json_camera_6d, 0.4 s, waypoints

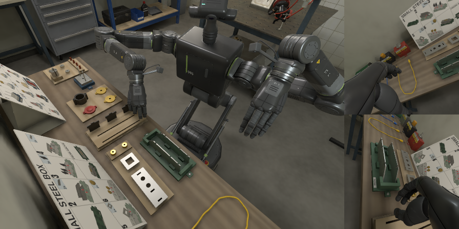R -135 -7 869, -6 68 73, 14 73 -67, 14, tips 15 32 125, 24 61 126, 6 62 125, -10 41 66, -22 39 60. L 243 12 592, -4 66 75, 60 -58 55, 96, tips 15 12 123, 21 -106 124, 4 -106 125, -13 -107 122, -28 -104 102. Base. Camera 1598, 4 -66 -75
{"right": {"position": [-0.135, -0.007, 0.869], "rotation": [0.988, -0.064, 0.143, 0.144, 0.727, -0.672], "gripper": 0.014, "thumb": [0.015, 0.032, 0.125], "index": [0.024, 0.061, 0.126], "middle": [0.006, 0.062, 0.125], "ring": [-0.010, 0.041, 0.066], "little": [-0.022, 0.039, 0.060]}, "left": {"position": [0.243, 0.012, 0.592], "rotation": [-0.799, -0.473, 0.372, 0.600, -0.582, 0.550], "gripper": 0.096, "thumb": [0.015, 0.012, 0.123], "index": [0.021, -0.106, 0.124], "middle": [0.004, -0.106, 0.125], "ring": [-0.013, -0.107, 0.122], "little": [-0.028, -0.104, 0.102]}, "base": [0.000, 0.000, 0.000]}

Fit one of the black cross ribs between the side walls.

{"right": {"position": [-0.205, -0.057, 0.915], "rotation": [0.810, -0.415, 0.415, 0.586, 0.617, -0.525], "gripper": 0.014, "thumb": [0.015, 0.033, 0.124], "index": [0.024, 0.061, 0.125], "middle": [0.006, 0.061, 0.125], "ring": [-0.010, 0.041, 0.066], "little": [-0.021, 0.039, 0.059]}, "left": {"position": [0.243, 0.012, 0.592], "rotation": [-0.799, -0.471, 0.373, 0.599, -0.581, 0.551], "gripper": 0.096, "thumb": [0.015, 0.012, 0.123], "index": [0.021, -0.106, 0.124], "middle": [0.004, -0.106, 0.125], "ring": [-0.013, -0.107, 0.122], "little": [-0.028, -0.104, 0.102]}, "base": [0.000, 0.000, 0.000]}
